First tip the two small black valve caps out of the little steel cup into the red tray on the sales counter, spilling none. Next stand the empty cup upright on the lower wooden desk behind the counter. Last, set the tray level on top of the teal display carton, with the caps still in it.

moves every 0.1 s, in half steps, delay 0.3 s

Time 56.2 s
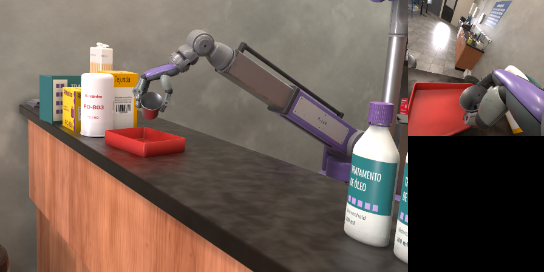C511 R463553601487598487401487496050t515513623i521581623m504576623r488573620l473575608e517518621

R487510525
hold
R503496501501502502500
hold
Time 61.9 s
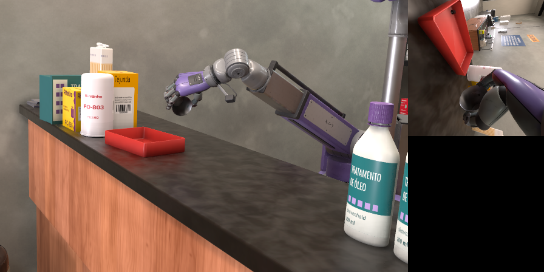C511 R485555626471569567407495464050t515513623i521581623m504576623r487573619l473575608e542531615

R554516599472492477500
R549520598471494475500t500512498r500499500
R546526601473496473500
R544532602473496473500
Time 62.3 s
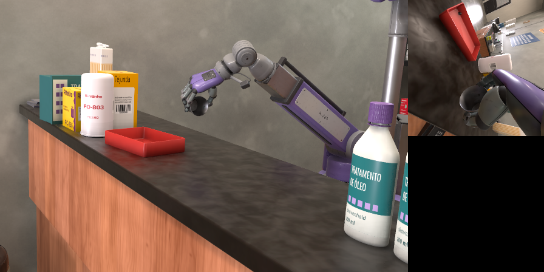C511 R498558646479585548410502457050t515513623i521581623m504576623r487573619l473575608e550527642

R538540597473498473500
R532548597471500473500
R525558593471502475500
R519568588470504476500
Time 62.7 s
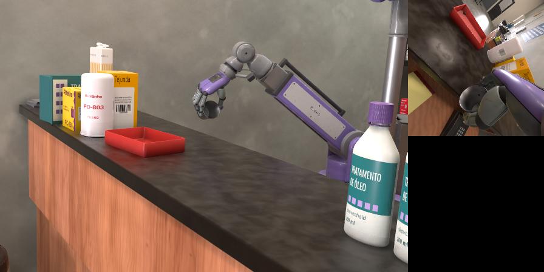C511 R508565666494596528413509452050t515513623i521581623m504576623r487573619l473575608e554528669

R512580578470508478500
R504588568471512480500
R498594553472514484500
R493602544471516486500
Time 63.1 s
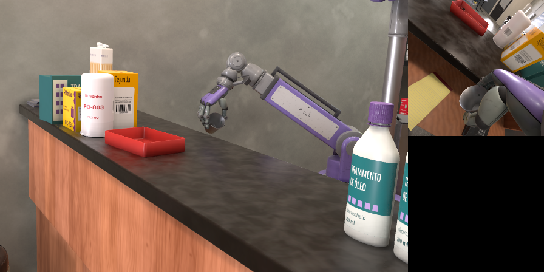C511 R514579684512599505414513450050t515513623i521581623m504576623r487573619l473575608e551537693

R491604532472518490500
R489604524470518492500
R491608518470520492500
R492608515471520494500
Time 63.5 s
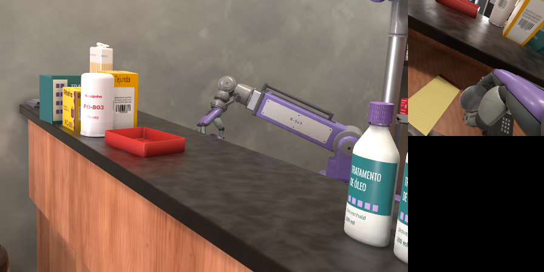C511 R513601694523595481411513456050t515513623i521581623m504576623r487573619l473575608e548555710

R495608510470520497500
R495610506470520497500
R497610503470520499500
R499608503471520501500
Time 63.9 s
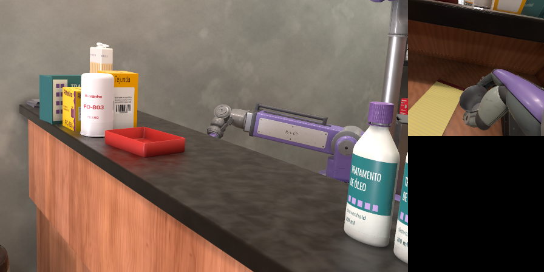C511 R511624696524587456406509467050t515513623i521581623m504576623r487573619l473575608e547579720

R503600503471518501500
R504594501473514500500
R504586501477512501500
R506578500482510502500
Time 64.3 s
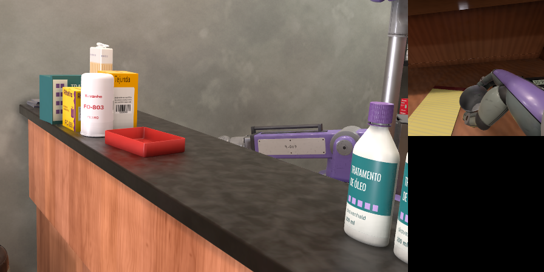C511 R510648696517573434402504479050t515513623i521581623m504576623r487573619l473575608e549605726

R506568500485508500500
R504558501490506501500
R503548501
R502538499
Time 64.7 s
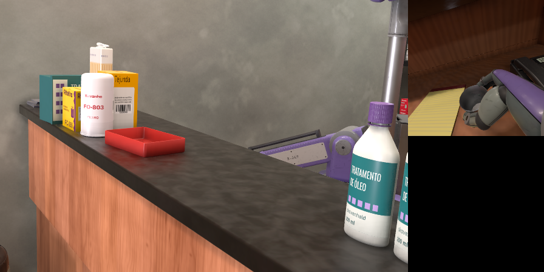C511 R510666696511560421401500487050t515513623i521581623m504576623r487573619l473575608e552627730

R502530499500500500500
R502522499
R501510502
hold
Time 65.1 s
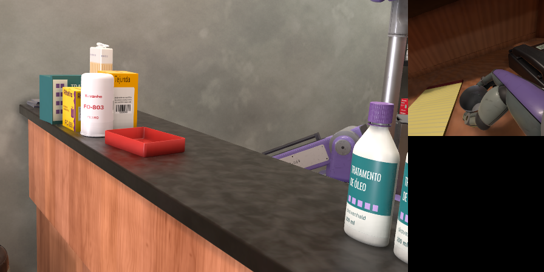C511 R511676695509557419401500489050t515513623i521581623m504576623r487573619l473575608e553638731

hold
hold
Rt499506499i500498500m500495499
Rt501500500i501500500m500499500
Rt500499500i500501500m500501500r500501500l500501500
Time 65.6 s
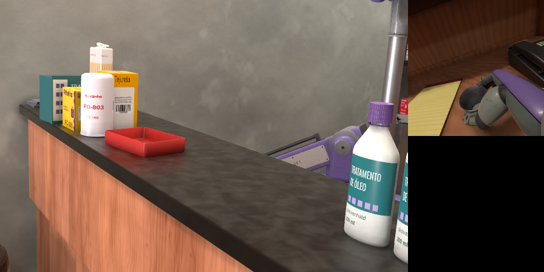C511 R511678696509557419401500489051t516512623i521581623m504576623r487573619l473575608e553641731

hold
Rt499499500i500501500m500501500r500502500l500502500
Ri500501500m500501500r500502500l500502500
Rt500495500i500505500m500505500r500506500l500505499
Rt500494499i500509499m500511499r500512500l500511497
Rt500494499i500509499m500512499r500515500
Rt499497499i500505499l500509497
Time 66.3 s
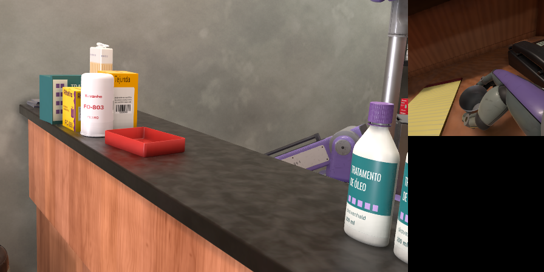C511 R511678696509557419401500489055t516510623i522583623m504578624r487574619l473577607e553641731

Ri500501500l499505498
Rt500501500i499499500
Rt500501500i499498500
Ri500499500
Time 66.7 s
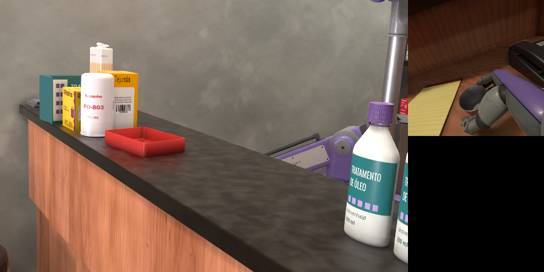C511 R511678696509557418401500489072t515504622i522592622m504590623r487589619l473588605e553640731

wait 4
R499498498
hold
hold
hold
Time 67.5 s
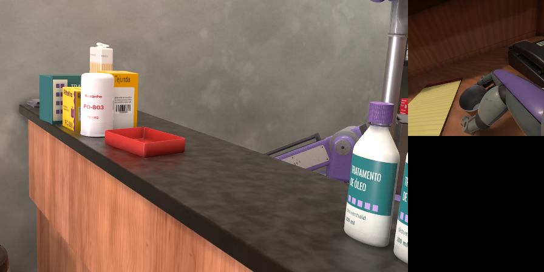C511 R511678695509557418401500489071t515505622i521591622m504591623r487591619l472591604e553640731

R500484515t500497500i500502500m500503500r500503500l500502499
R497466530t500495500i500504499m500505500r500505500l500504498
R495450544t500496500m500504500
R496438549500498500500
R499418538501496502500l501500500
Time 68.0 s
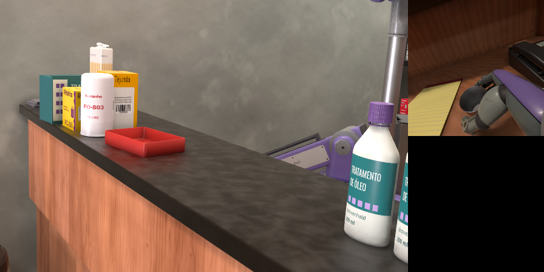C511 R510677696509557419401500489072t515504622i521591622m504591623r487591619l472591603e553639731

R504404520500492506500l501499501
R508396498499488511500
R510394484500486513500t500501500i500498500m500498500r500498500l499503499
R514394477500486513500t500505500i500495501m500494500r500494500l499501500
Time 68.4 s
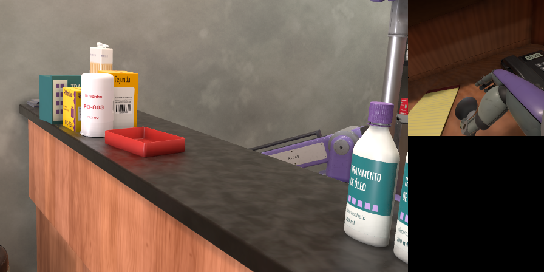C511 R509663705510558419401499488080t515500622i521595622m504595623r487596619l472595602e551628739

R515394474500486515500t500508500i500492501m500491500r500491500l500498501
R515394474500484515500t500511500i500490501m500489500r500489500l500494503
R515396474498482515500t500510500i500490500m500489500r500489500l500492503
R517396474498482515500t500508500i500489500m500489500r500489500l500491503
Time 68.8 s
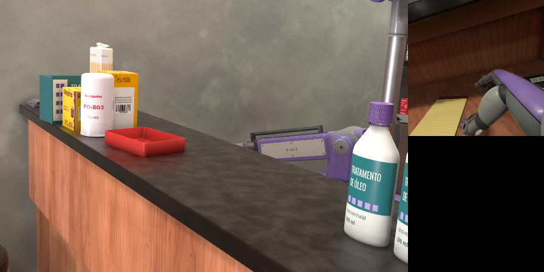C511 R511641703512560421403491479076t515502622i521592622m504593623r487593619l472595602e552611738

R516396472498482515500t500505500i500489500m500489500r500489500l501490503
R516396470500482515500t500505500i500494500m500493500r500495500l501490502
R515396468501482516500t500505500i500496500m500495500r500495500l500490502
R514396464501480516500t500507500i500496500m500496500r500496500l500491501
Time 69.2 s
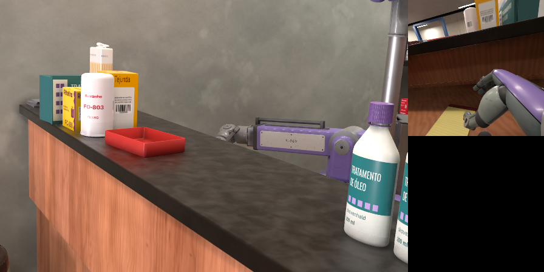C511 R515618698515562423408481467050t515514622i521580623m504579623r487579619l472587605e553594735

R511400461501480516500t500507500l500497500
R507402454500480515500t500501500m500498500l500498500
R502404447500480515500t500505498i500494499m500498499l500499500
R493412435500480515500t500502500i500499500m500501500
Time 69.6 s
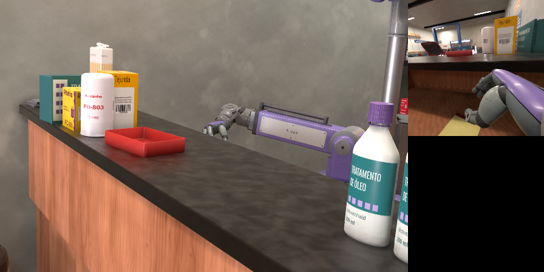C511 R518596691517566427416472454036t515520622i521572623m504570623r487571619l472574608e552577731

R481422426500480513500t500503500m500499500
R470436417500482508500t500506499i500499500m500499500
R462450411500486506500t499500500i500501500m500501500
R455460407499490504500
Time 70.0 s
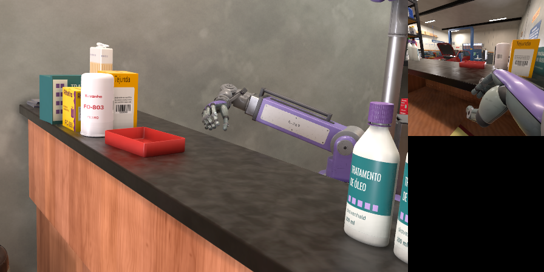C511 R518576680520570432427464442027t515526621i521567622m504568622r487570619l472572608e548561723

R450470407501492502500t500497501
R448478407500494500500
R446482408500496500500
R444484408500498500500
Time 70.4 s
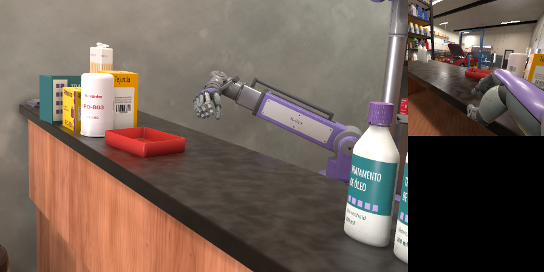C511 R510565662524572435436462433026t515527621i521568623m504569622r487570619l472571608e536550709

R442486409499498498500
R442488407
R442488409499500498500
R444490408499500498500
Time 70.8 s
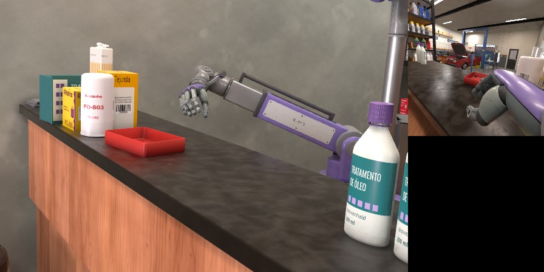C511 R499561642528573438438464430028t515526622i521569623m504570622r487570619l472571608e523546693

R445490410499500498500
R447492418499500496500
R452494425
R462498437497500499500
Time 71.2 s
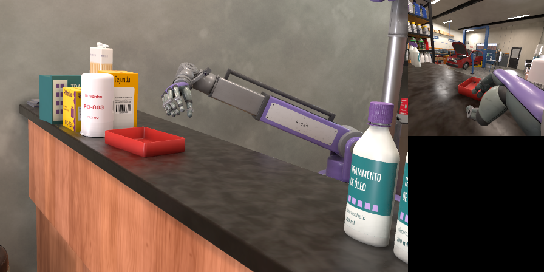C511 R486559623530573438439465429028t515526622i521569623m504570622r487570619l472571608e509543676

R469500447
R482500470500502500500
R495498491500502500500
hold
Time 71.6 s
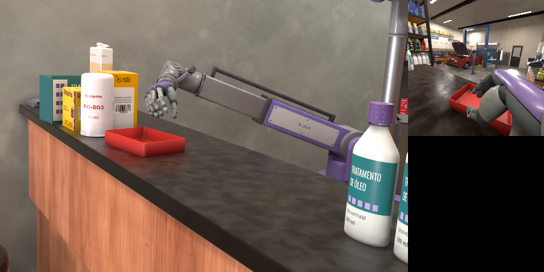C511 R476558606533572439438467428028t515526622i521569623m504570622r487570619l472571608e497541662

hold
hold
hold
hold
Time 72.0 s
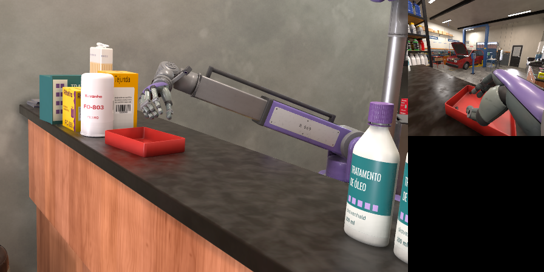C511 R473558602533572438438467429028t515526622i521569623m504570622r487570619l472571608e495541659

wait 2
R505522503
R506548500
R506558500
R504554501t500502500m500499500r500498500l500497500
R503542503t500504500i500497500m500496500r500496500l500496500
